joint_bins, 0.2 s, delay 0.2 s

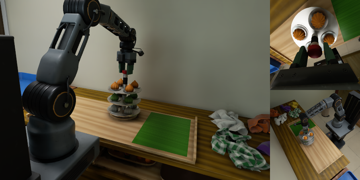R joints 6 23 85 0 72 -164, 546 -51 267, 0 -1 -100, -36 -93 1, 46. Torso joints 508. Base. Camera -344 -404 466, 91 30 -30, 33 -94 7

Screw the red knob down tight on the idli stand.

128 128 128 128 128 128 17 128 128 128 128
